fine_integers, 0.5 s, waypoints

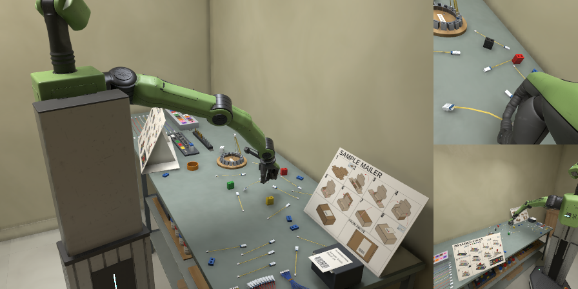R -3 -735 69, 3 17 -98, 40 -90 -15, 0, tips 17 38 106, 19 51 108, 6 43 70, -10 40 63. Base. Camera -1143 223 913, 78 -48 -41, -53 -85 -1
-254,-73451,6870,-29154,-6051,-895,0,1735,3830,10635,1919,5054,10817,643,4337,7043,-998,4024,6309,0,0,0

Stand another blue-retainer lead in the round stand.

6009,-76747,12454,-27649,-12537,789,16,1735,3957,10614,1907,4913,10711,632,4333,7064,-1000,4025,6357,-11,0,6
